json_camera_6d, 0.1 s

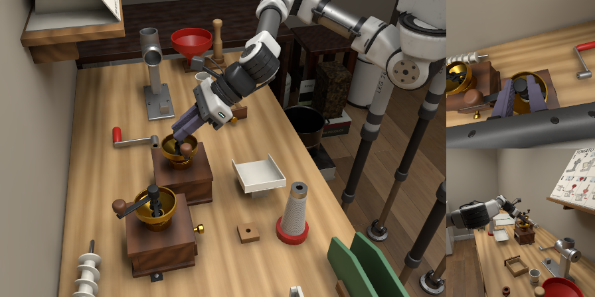R -95 -38 864, -75 60 28, -22 -63 74, 21. Camera 714, 0 -75 -66
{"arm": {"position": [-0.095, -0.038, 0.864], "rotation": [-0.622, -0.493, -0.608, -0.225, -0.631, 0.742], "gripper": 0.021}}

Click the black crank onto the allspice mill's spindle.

{"arm": {"position": [-0.097, -0.025, 0.875], "rotation": [-0.650, -0.469, -0.597, -0.225, -0.632, 0.742], "gripper": 0.001}}
